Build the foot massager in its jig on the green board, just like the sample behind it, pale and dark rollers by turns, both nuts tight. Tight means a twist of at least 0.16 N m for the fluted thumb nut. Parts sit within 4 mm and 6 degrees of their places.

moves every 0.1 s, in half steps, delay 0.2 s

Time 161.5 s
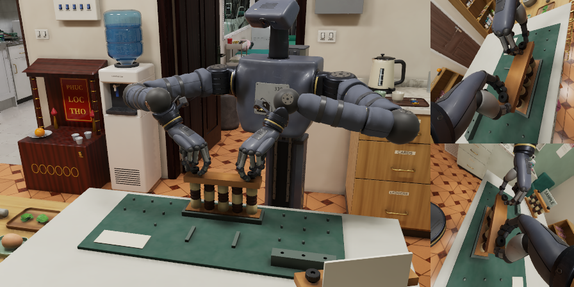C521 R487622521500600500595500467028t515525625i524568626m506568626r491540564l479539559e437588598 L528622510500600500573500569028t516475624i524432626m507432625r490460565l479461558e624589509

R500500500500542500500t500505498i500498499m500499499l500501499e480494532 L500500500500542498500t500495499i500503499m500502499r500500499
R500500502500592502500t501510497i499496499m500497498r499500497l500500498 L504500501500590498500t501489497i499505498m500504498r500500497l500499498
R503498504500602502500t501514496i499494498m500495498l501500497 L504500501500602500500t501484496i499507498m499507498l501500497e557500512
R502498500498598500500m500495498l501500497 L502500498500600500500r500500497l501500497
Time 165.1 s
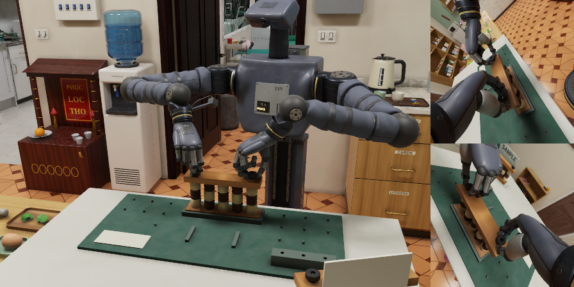C521 R487622521500600501510501400019t513531624i524565625m506564624r490540559l479540554e432581607 L528622511501600499593499463018t518470624i524437625m506436624r490460561l479460555e625593510

R504500497498610502500 L498500500502612502500e409490493
R503500495498610502500 L496500501502612500500t496488496i499503499m500506498r500499498l500499498
R501498496498582502500t505512497r499501499l500501499 L496500501502584500500t495489497i499502500
R502498498498540502500 L496500503502540502500t495490497m500505499
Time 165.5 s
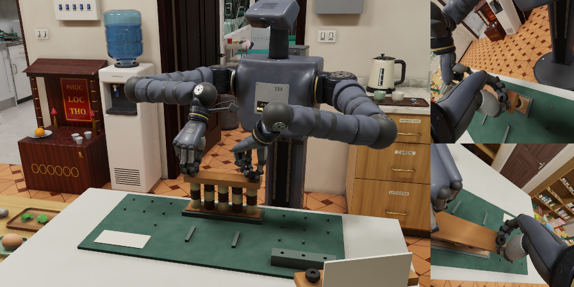C521 R487622521501600501436501423019t512531624i524565625m506564624r491541558l479541552e441579592 L528622510500600499538499408018t517470624i523437624m506436624r490460558l479460553e607591508

Lr499499499l500499499
Rt506511497r500501499 Lt495491497i500501499
L496500503t496493498m500503499r499499499
Lt496494498i501500500m500502499
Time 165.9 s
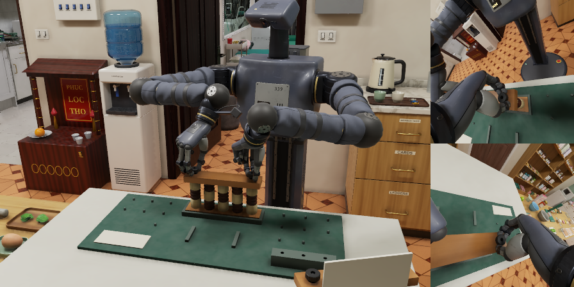C521 R487622521500600500423500436019t513531624i524565625m506564625r490542557l478542551e444580588 L528622510500600499522499403019t516470624i523437625m507436625r490459557l478459551e602591508

R501500496498472500500t502505499i500497499m500498499 L496500501502474500500t498497499i500500501m500501499e522498498
R501500496500428500500t499500500i500501500m500501500r500499500 L496500501500428500500t500499500m500500501
R502500498500398500500t499498500i500502500m500502500 L498500502500400500500t501501500i499498500m500498500
R500500500498390500500t499497500i500503500m500503500 L500502502500392502500t501502500i499496500m500497500e599500506
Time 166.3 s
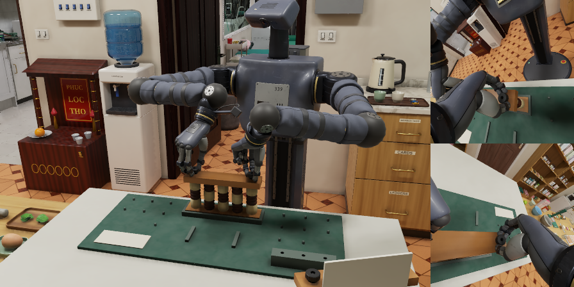C521 R487622521500600501441501419020t515530624i524566625m506564624r490542556l478542551e440580593 L528622510501600499546499411021t515472624i523437625m507435625r490458556l478458551e608591508

R498500500498394498500t499497500i500504500m500503500 L500502498500396502500t501503500i500496500m500496500
R498500500498402498500i500503500e477498549 L500500500502402502500t501503500i500496500
R498500498498408498500 L500500500502408502500m500497500
R498500498500412498500 L500500500500410502500i500499500
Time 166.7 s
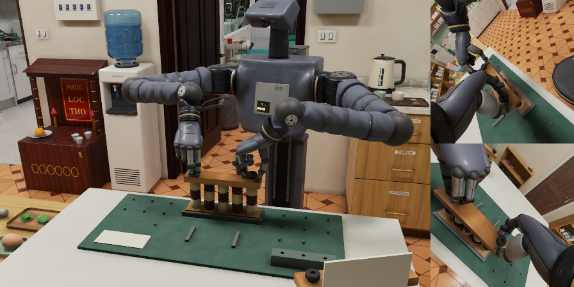C521 R488622521500600501516501401027t514527624i524570625m506568625r490541556l478542551e432581607 L528622510501600499595499468028t516475624i523433625m507432625r490458556l478458551e626590509

R500500498500412498500t500498500i500499500r500499502l500499502 L500502500500412500500r500501501l500500501e511496502
R500500498498408500500t501498500m500501500r500499506l500498504 L500502500500410500500r500500502e484524499
R498500498498404500500t501498500l500499503 L498500500500404500500t499500500r500500502e464530495
R498500500500398500500t501505500i500496500m500496500r500500507l501498507 L498500500500398500500t499495500i501504500m499505500r500501509l501503508
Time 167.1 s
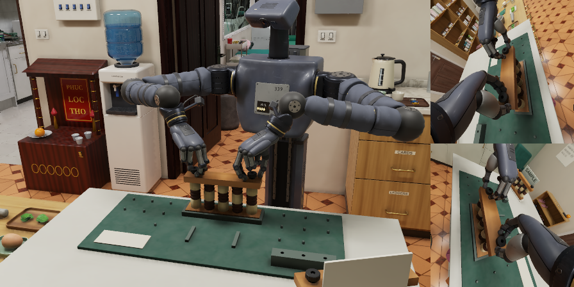C521 R487622521500600500573500432029t514525624i524570625m506569625r490540559l478541553e433585605 L528622511500600500594500533030t516476624i523432625m507430625r490459557l478458552e629590510

R500500500500394500500t501505500m500496500r500500505 L500502498500392500500
R502500500500440500500i500496500 L500500498500438500500t499495500m500505500
R502500500500526500500t500501500i500501500m500501500 L500500500500526498500t501497499m500501500
R500500500500584502500t500506499i500499500m500499500r500500499l500501499 L502502500500586498500t502491498i499502499m500502499r500500498l500499499
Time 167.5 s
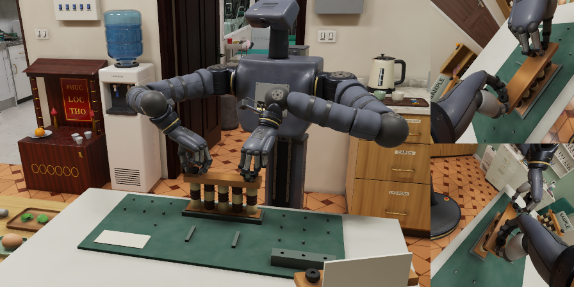C521 R487622521500600500599500490023t516527625i524566625m506565625r490540566l479539559e440587593 L528622510499600500555500584023t514473625i524435625m506435625r490460566l479461559e618591508

R500500502500600500500t501511497i499497499m500497499r500500497l501500497 L502502500500602500500t501486496i499504499m500504498r500500497l501500497e559500511
R502500500500600500500t502513496i499495498m500495498 L502500498500600500500i499505499m500505498l501499497e544490508
R502500500500594500500r500500497l501500497 L501500496500594502500t498488497i499505499m500506498r500500497l501499497
R504500499498590500500t503513497i500494499m500496499r500500497 L499500496500590502500m500507498r500500497
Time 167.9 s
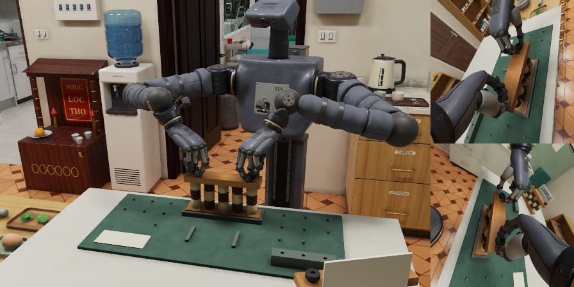C521 R487622521499600501571501430019t514530624i523565625m506564624r490540564l479539557e433585605 L528622511501600500595499531018t517469624i523437625m506435625r490460563l479461557e629591510

R504500499498590500500t503512497r500500497l500500497e498492502 L499500496500592502500m500506498l500500498e491508498
R504500499498594500500r500500497l500500498 L500500498500594500500i500504499r500500497l500500498
R504500497500598500500m500495499r500500497l500500498 L497500496502600500500t497489497i500503499m500505498l500500498
R504500497500604500500t505512497r500501497l500501498 L497500496502606500500t497490497r500499497l500499498
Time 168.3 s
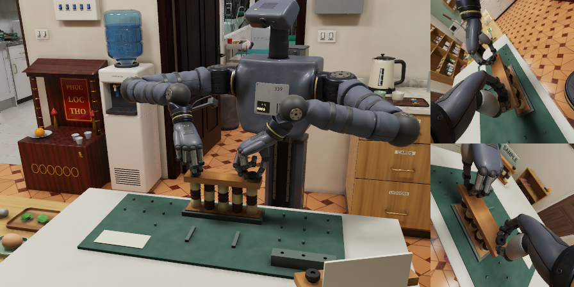C521 R487622521500600501511501401018t512531624i524565625m506564624r490540560l479539554e432582607 L528622511501600499594499465018t517469624i523438625m506436625r490460560l479460555e626592510

R502500498498610502500 L498502498502610502500t496494498i500501500m500503499l500499498
R502500498498610502500t505511497m500496498e553488415 L496502501502612502500r500499498l500499498e400484497
Rt502505499i499497499m500498499 L496500501502564500500t498497499i500501500m500502499r500500499l500500499
R502500498500474502500t499500500i500499500m500501500r500499501l500499501 L496500501500476500500t500499500i500500499m500500499r500501501l500501501
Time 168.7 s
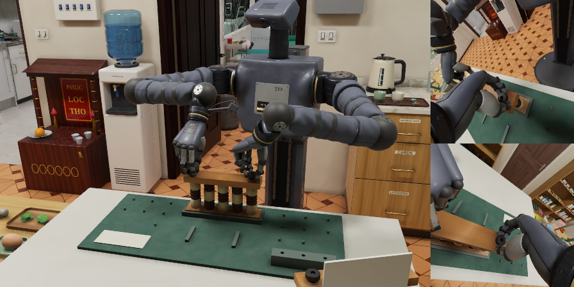C521 R487622521501600500437500422018t513531624i524565625m506563625r491540558l479540552e440580592 L528622510500600499540499408019t517470624i524438625m507436625r490459557l478459552e607592508

R502502500500412502500t500499500i500502500m500501500 L498502502500414500500t500501500i500498500m500498500
R502502502500392502500t500498500i500503500m500503500e457508575 L498502502500394502500t500502500i500497500m500497500e593502505
R500502500500394500500t500497500i500504500m500504500 L498500500502394502500t501503500i500496500m500496500
R500500498500400498500i500503500e475500550 L500500498502402502500m500497500
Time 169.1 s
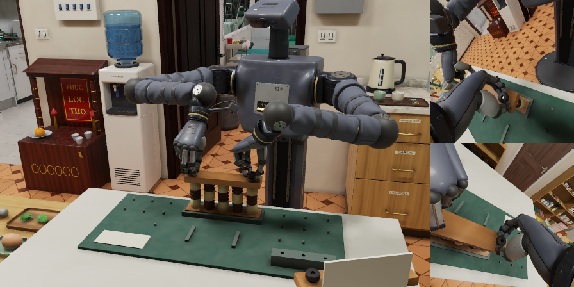C521 R488622521500600501476501403022t513529624i524566625m506566625r491539559l479539553e435581601 L528622511501600498575498434024t516473624i524435625m507434625r490460558l478460553e618592508

R498500498498406498500i500503500 L500500500500408502500t502501500
R498500498498410500500t499499499 L500500502500410502500
R498500500500412500500 L500502502500412502500e519498504
R498500500500410500500t500499500i500499500 L500502500500410502500t501501500e492528501
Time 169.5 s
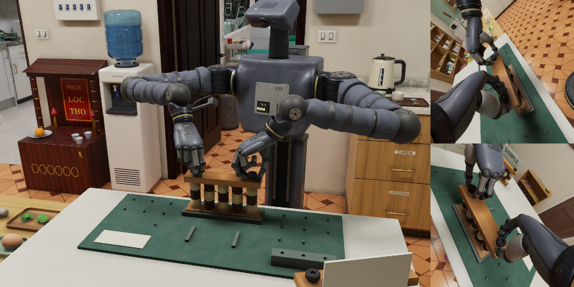C521 R487622521499600500546501411028t513526624i524570625m506569625r491539559l479539553e432582608 L528622510501600499600499499028t517475624i524433624m507431625r490460558l478460553e630588510

R500502498500404498500t501499500i500499500m500501500r500500503l500500502 L500502500500404500500
R500502498500400498500t503503501i500496501m500496501r499501508l500500506 L498502500500398500500t498496500i500502501m500504501r500500508l501501507
R500500498500394500500 L498502500500394500500
R500500500500432500500i500495500 L498500500500432500500t498496500i500503500m500504500
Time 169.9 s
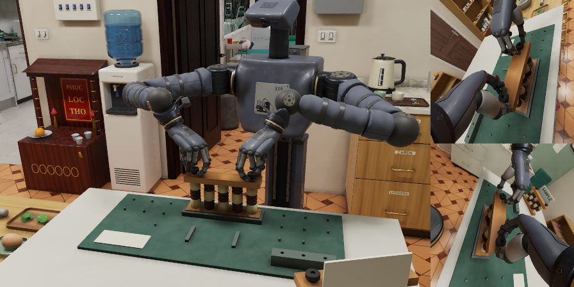C521 R487622521500600500592500462028t513525624i524569625m506569625r490539562l478539556e436587599 L528622510500600500577500564028t517475624i524433625m507432625r490460560l478461554e624591509

R500502500500516500500i500498499m500499499r500500501 L500502500500516498500i500501500m500501500
R498502502500582502500t500507498i499496498m500497498r500500498l501500499 L502502500500580498500t501492498i499503499m500503499r500499498l500499498
R500502502500602502500t501512497i499495499m500495498r500500497l501500497 L502502500500600498500t501486496i499505499m499505498r500500497l501500497
R502502500500600500500t503513496i499494498m500495498r500500497 L500502500500600500500r500500497l501500497e542496508
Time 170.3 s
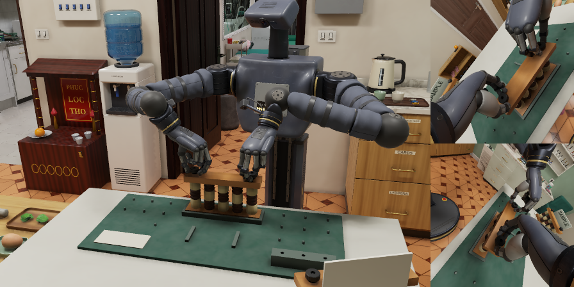C521 R487622521500600500593500462021t514528624i524565625m506564625r490540566l478539559e436588599 L528622511500600500576500565022t516472624i524435625m507435625r490460566l479461559e624592509

R502500500498594498500i499493499m500495499r500500497l501500497 L500502498500596502500t500488497i499506499m500507498r500500497l501500497
R502500500498590500500t504513497m500495499r500500497 L500502498502590502500m500507498r500500497
R502500500500592500500r500500497l501501498 L500502498502590500500t499488497r500500497l500500498
R502502500500594500500m500495498r500500497l500500498 L500502498500594500500r500500497l500500498
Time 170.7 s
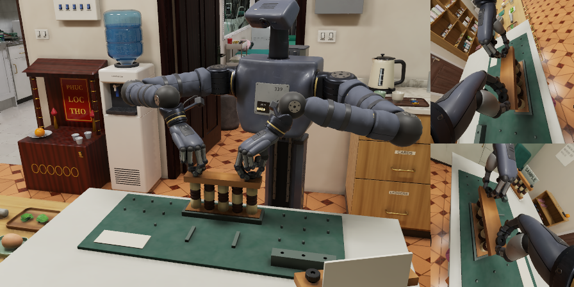C521 R487622521500600501546501411019t514530624i523563625m506563625r490540562l479539555e432584608 L528622511500600499600500500019t517470624i523437625m506436625r490460562l479461555e629592510

R502502500498598500500t504511497i499495498m500496498l500500498 L500502498500598500500t498489497i500504499m500505498l500500498
R502502500498604500500t504508498i500496499m500497499r500501497l500500498 L500502498502604500500t497490497i500503499m500504498r500499497l500499498
R502502498500610502500t503502500i500499500m499500500 L498502500502608500500t497491498l500499498e411492493
R502502498500612502500t504504499m500498499r500502499l500501500 L498502500500610500500t497492498i500502499e406476496
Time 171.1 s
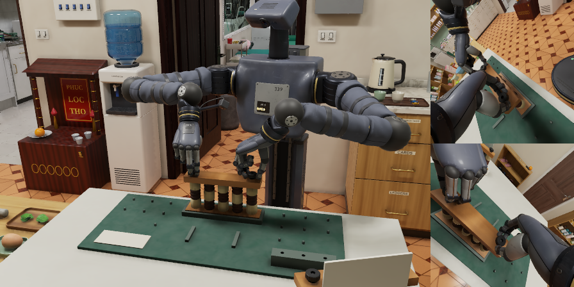C521 R487622521501600500475500403019t514530624i524564625m506563625r490540559l479539553e435581602 L528622511500600500574500433019t517470624i524437625m506436625r490460559l479460553e617595509

R502502498498570502500t502503500m500499500r500500501 L498502500500570500500t498496499i500501500m500502500
R502502500498484502500t500501500i500500499m501500500r500499501l500500501 L498502500500484498500t500499500i500501500m500501500r500500501l500501501
R502502500500418500500t501500500i500501500m500501500l500499500 L498502500500418498500t499501500i500499500m500499500
R500502500500392500500t500498500i500503500m500503500 L500502500500394500500t500502500i500497500m500497500e594504504
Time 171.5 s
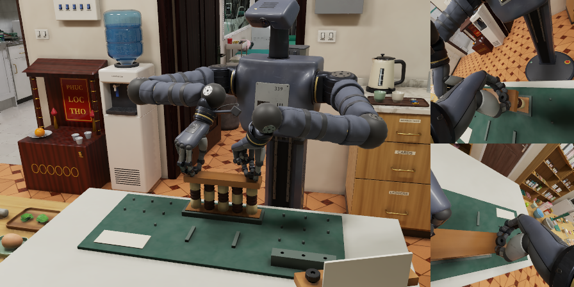C521 R487622521500600500439500421021t514528624i524564625m506564625r490541559l479540553e440580593 L528622510500600500542500409020t517471624i524436625m506436625r490459557l479460552e608592508

R500502500500392500500t499497500i500504500m500504500 L500502500502392500500t501503500i499496500m500495500
R500502500498400500500t499496500i500504500e475498552 L502502500502400500500t502503500
R500502500498406498500i500504500m500502500 L502502500500406502500i500497500
R498502500498410498500t499497499 L500502500500408502500
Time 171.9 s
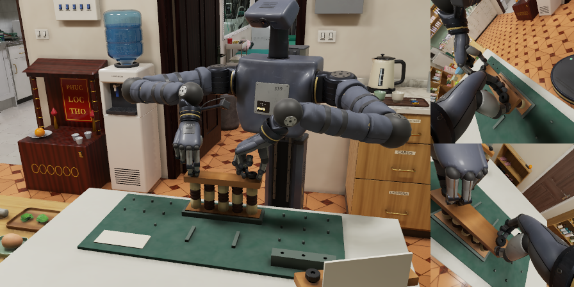C521 R487622521500600501511501401027t514526624i524568625m506567625r490540559l478539553e433581606 L528622510501600500593499464027t517475624i523433625m506432625r490459558l478461553e625591509

R498502498498410498500i500502500 L498502500500410500500
R498502498500408500500 L498502500500410500500e494524501
R500502498500404500500t500501500 L498504502500406500500t501498499e471540497
R500502498500400500500t501503501i500497500m500496500r500500507l501500507 L500504500500400500500t498494500i500504500m501504500r500501508l501500507
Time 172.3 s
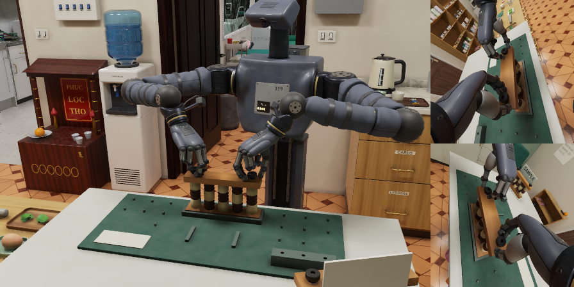C521 R487622521499600500571501430031t514523624i524571625m506568625r490540559l478539553e433584606 L528622511500600500595500530031t517477624i524431625m506431625r490459558l478461553e629591510

R500502500500396500500i500496500 L500502500500394498500t498495500
R500502500500426500500t501504500 L500502498500424498500i500504500m500504500
R500502498500508500500t500504500i500496500 L498502498498506498500t501499500i500501500m500501500
R500502500500576502500t500501500i500501500 L500504500500576498500t501493498i499502499m500503499r500499499l500500499
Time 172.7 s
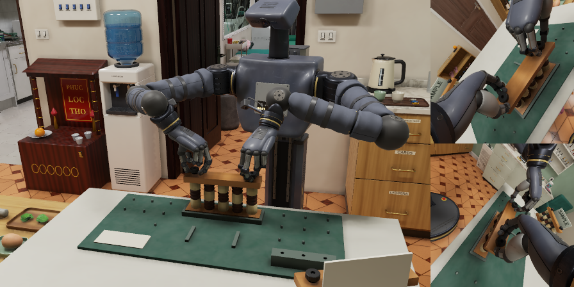C521 R487622521500600500599500490025t515526624i524567625m506565625r490540565l479539559e440588593 L528622511499600500555500583023t514473624i524435625m506435625r490460566l479461559e618593509

R500502502500600502500t500506499i500498500m500497499r500500499l500500499 L504504499500600500500t501487497i499504499m500505498r500500497l500500497
R500502500500602500500t502511497i499496499m500495498r500500497l500500497 L504504497500602500500t500486497i499505499m500506498e551492509
R500502498498596498500t502513497i499495499m500494498 L500502498500596500500i499506499r500500497l501500497
R500502500498592498500t503514497i499495499m500493498r500500497l501500497 L500502498500592502500t499488497m500507498r500500497
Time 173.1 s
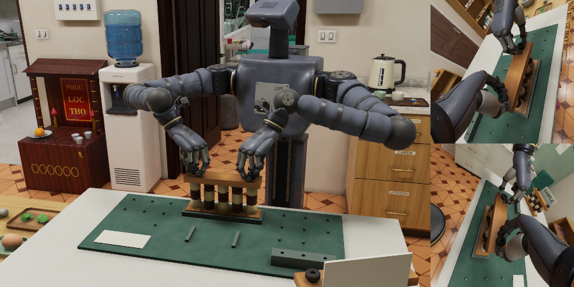C521 R487622521499600501574501433021t514528624i523565625m506564625r490540564l479539558e434586605 L528622511501600500594499535020t517470624i523436625m506435625r491460564l479461557e628593510

R502502500498592500500i500496499r500500497l501501498 L500502498500592502500l500500498
R502502500498594500500i500495499m499492498l501501498 L500504498500594500500t498488497m500506498r500500497l500500498
R502502498498596500500t503512497r500500497l500500498 L500504498500600500500t498490497i500504499m500505498l500500498
R502502498500602500500t503510497i499496499m500493498l500500498 L500504498502606500500t497491497m500504498r499500497l500499498
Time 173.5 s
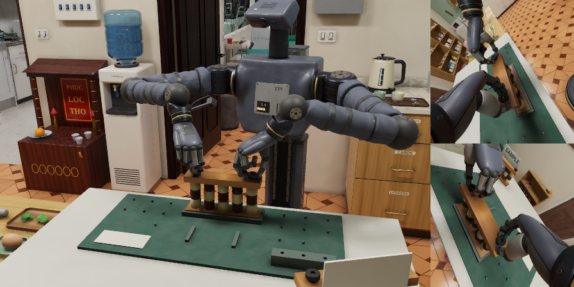C521 R487622521500600501514501401019t513530624i524564625m506563625r490540561l479540555e432582607 L528622511501600499595499468019t517471624i523437625m506436625r491460561l479461555e625594510

R502502498500608500500t503509497i499497499m500495498r500501497l500500498 L498504498502610500500t497492498i500503499r499499498l500499498e413490492
R502504498500612502500t502507498i500498499l500501498 L498504498502612500500l500499498
R502502500498594502500i500499500m500496499 L498502500500596502500t497490498i499504499r500499499e416480500
R502502500498552502500t503510498i500498500m500495499r499501499l500501499 L498502500502554502500t497488497i499505499m500505498r500499499l500499499
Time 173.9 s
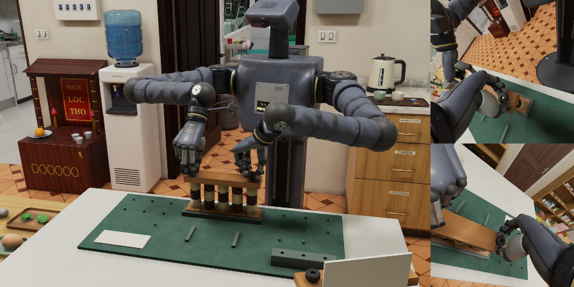C521 R487622521501600500440501420019t514529624i523564625m506563625r491541558l479540553e440580593 L528622511500600499544499410020t517471624i524437625m506436625r490460558l479459552e608593508

Rt504513497i499496499m500493498l500501499 L498502500502518500500r500499499
Rt504512497r499501499 Lt495489496r500499499
R500502498r500501499 Lt495490497r500499499
Rt503510498 Lt495491498i500504499m500504499r500498499
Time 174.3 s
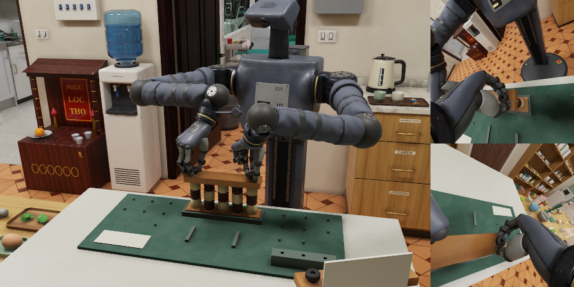C521 R487622521500600500423500436019t514530624i523564625m507563625r490542557l478541551e444580588 L528622510500600500523500403019t518471624i523437625m506436625r490459557l478459551e602591508

Rt503509498m499494498r500501499 Lt496490497
Ri500497499
R500502498500484500500t502505499i500498500m500496499 L498502500500486502500t498494498i499502499m500503499
R500502498500442500500t500501500i500499500m501499500 L498504500500444502500t500499500i499500500m500501500r500501500
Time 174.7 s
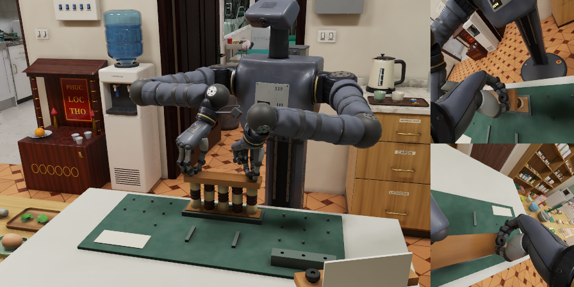C521 R487622521500600500424500436019t514529624i523564625m506563625r490542556l478542551e444580588 L528622510500600500523500403020t516471624i524437625m506436625r490457556l478458551e602591508

R500504498500406500500t499499500i500501500m501502500r500499500e455500572 L498504500500408500500t501501500i500499500m500499500
R502504500500390500500t499498500i500503500m500503500 L498504500500392500500t502502500i500497500m500497500
R502504500500390500500t499497500i500504500m500505500 L500504500500392502500t502503500i500496500m500496500e591496507
R500504500500398498500t499496500i500504500m500504500e472504556 L500504498502400502500t501503500i500495500m500496500
